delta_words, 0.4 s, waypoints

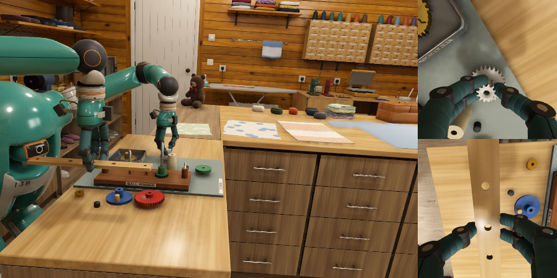R -250 263 652, -1 100 0, 2 0 100, 25, tips 0 -20 145, 12 21 146, -12 21 146. L -134 363 1071, 1 100 0, 60 -1 80, 10, tips 0 16 146, 12 -7 146, -12 -16 147. Base. Camera 1298, 2 28 96, 100 -6 0

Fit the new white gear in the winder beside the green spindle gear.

R right 0 close 15t500541476i500463479m500463480 L left 13 up 50 near 69 close 10t500489496i500503498m500512496 B500500500
